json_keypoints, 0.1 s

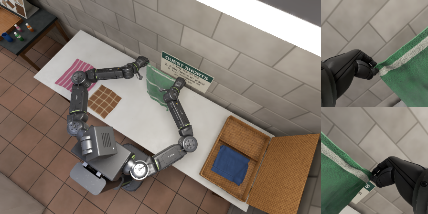R 689 -109 519, 50 3 -87, 87 5 50, 0, tips 14 40 101, 17 51 106, 4 40 102, -10 42 102, -23 43 92. L 689 158 520, 50 -3 -87, -86 5 -50, 0, tips 14 -42 101, 18 -49 106, 4 -39 103, -11 -40 102, -23 -42 92. Base. Camera 124 -281 1583, 30 16 -94, 54 -84 3
{"right": {"points": [629.7, -111.9, 622.9, 680.4, -109.2, 513.7, 697.8, -108.3, 523.6], "thumb": [14.0, 40.1, 101.2], "index": [16.9, 51.4, 106.0], "middle": [3.5, 39.8, 101.7], "ring": [-10.3, 41.8, 102.1], "little": [-23.5, 43.2, 91.6]}, "left": {"points": [629.1, 162.0, 624.2, 680.5, 159.0, 515.3, 697.8, 158.0, 525.3], "thumb": [14.4, -41.8, 101.1], "index": [18.0, -49.1, 105.9], "middle": [3.7, -38.8, 102.5], "ring": [-10.5, -40.2, 101.9], "little": [-22.7, -41.9, 92.1]}, "base": [0.0, 0.0, 0.000]}

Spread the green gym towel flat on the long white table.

{"right": {"points": [626.4, -111.9, 624.6, 677.7, -109.2, 515.7, 695.0, -108.2, 525.7], "thumb": [16.6, 61.8, 87.6], "index": [16.9, 30.6, 97.5], "middle": [3.9, 38.1, 100.6], "little": [-23.4, 43.2, 91.6]}, "left": {"points": [625.8, 162.5, 625.7, 677.7, 159.5, 517.1, 695.0, 158.5, 527.2], "thumb": [17.4, -63.7, 87.2], "index": [16.3, -28.3, 96.6], "middle": [3.5, -36.6, 100.6], "little": [-22.6, -41.9, 92.1]}, "base": [26.1, 0.0, -0.002]}
